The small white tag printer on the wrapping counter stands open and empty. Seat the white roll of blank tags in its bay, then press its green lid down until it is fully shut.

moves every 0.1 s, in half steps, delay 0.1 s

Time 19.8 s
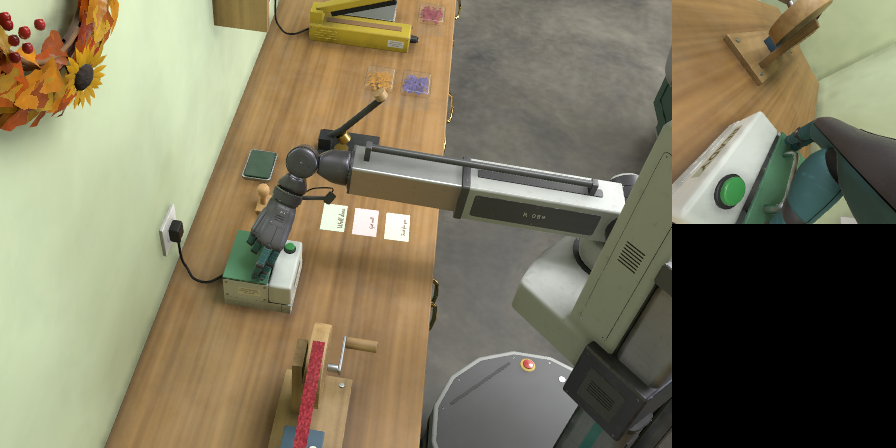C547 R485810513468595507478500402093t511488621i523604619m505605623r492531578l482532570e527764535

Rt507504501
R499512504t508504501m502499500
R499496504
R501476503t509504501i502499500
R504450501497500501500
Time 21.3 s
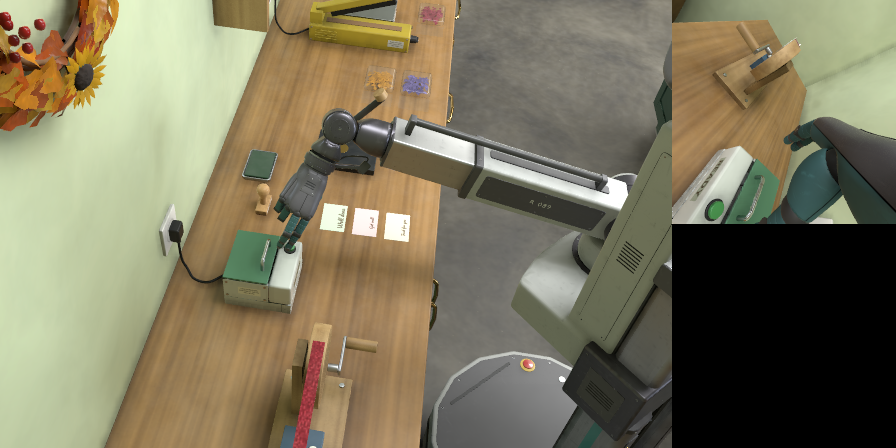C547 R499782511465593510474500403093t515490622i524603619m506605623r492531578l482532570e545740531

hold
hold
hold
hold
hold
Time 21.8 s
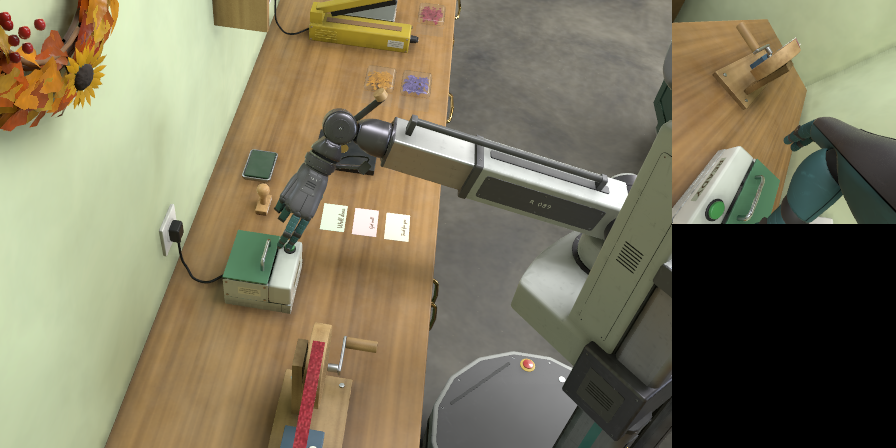C547 R499782511465593510474500403093t515490622i524603619m506605623r492531578l482532570e545740531

hold
hold
hold
hold
hold
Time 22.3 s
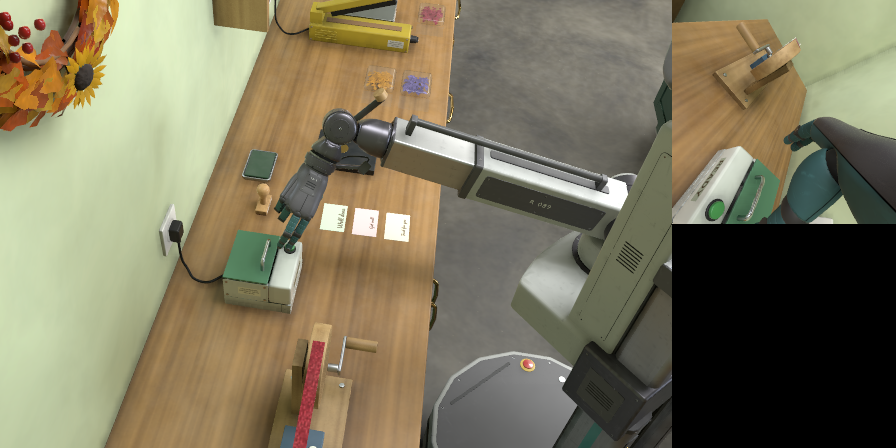C547 R499782511465593510474500403093t515490622i524603619m506605623r492531578l482532570e545740531

done
